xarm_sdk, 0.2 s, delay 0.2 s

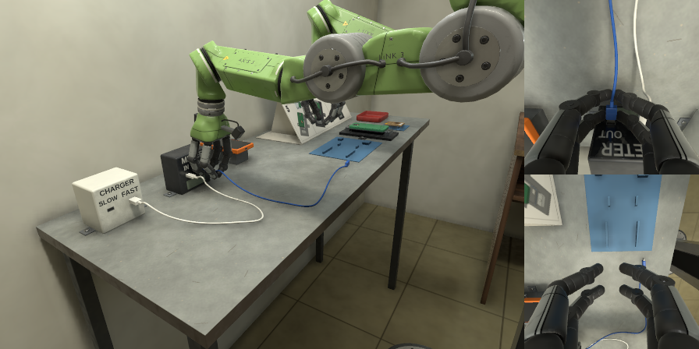R 465 -167 121, 0 0 -100, -100 2 0, 22, tips 18 -19 147, 18 19 146, -18 19 146, -18 -19 147. L 612 142 45, 16 -2 -99, 2 100 -2, 0, tips 18 9 145, 18 -6 145, -18 -14 147, -18 14 147. Base. Camera 60 685 343, 55 -74 -38, -82 -57 -5
right.set_servo_cartesian([465.1, -166.5, 121.1, -179.8, 0.1, -90.9])
right.set_gripper_position(147)
right.move_thumb(18.4, -19.0, 146.5)
right.move_index(18.4, 18.8, 146.4)
right.move_middle(-18.4, 19.0, 146.4)
right.move_ring(-18.4, -18.7, 146.9)
left.set_servo_cartesian([612.1, 141.9, 44.8, -179.1, 9.3, 179.0])
left.set_gripper_position(0)
left.move_thumb(18.4, 9.0, 144.7)
left.move_index(18.4, -5.5, 145.0)
left.move_middle(-18.4, -14.4, 146.7)
left.move_ring(-18.4, 13.7, 146.5)
base.move(0.0, 0.0, 0.0)

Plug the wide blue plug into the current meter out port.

right.set_servo_cartesian([464.7, -166.5, 121.4, -179.8, 0.2, -90.9])
right.set_gripper_position(149)
right.move_thumb(18.4, -18.9, 146.6)
right.move_index(18.4, 19.0, 146.3)
right.move_ring(-18.4, -18.9, 146.1)
left.set_servo_cartesian([616.9, 141.6, 43.5, -179.0, 12.3, 179.6])
left.set_gripper_position(3)
left.move_thumb(18.4, -20.1, 127.2)
left.move_index(18.4, 32.3, 116.4)
left.move_middle(-18.4, 28.0, 117.5)
left.move_ring(-18.4, -28.6, 117.3)
base.move(-0.1, -0.1, 0.0)
